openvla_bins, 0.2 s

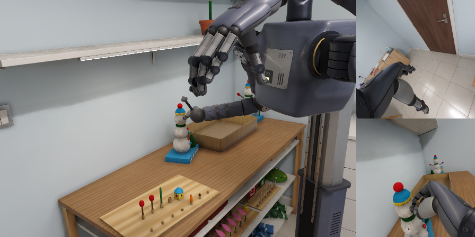R 43 -10 1606, -53 35 77, 59 -51 63, 1, tips 15 34 124, 16 57 126, 7 44 73, -10 41 65, -22 39 59. L 83 -59 468, 5 95 31, 95 -14 29, 96, tips 15 12 123, 21 -106 124, 4 -106 125, -13 -107 122, -28 -104 102. Camera 1489, -5 -95 -30

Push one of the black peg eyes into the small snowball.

127 128 129 128 128 128 6 128 126 128 128 130 129 128 128 128 128 128 128 128 128 128 128 128 128 128 128 128 255 128 128 128 128 128 128 128 128 128 128 128 128 128 128 128
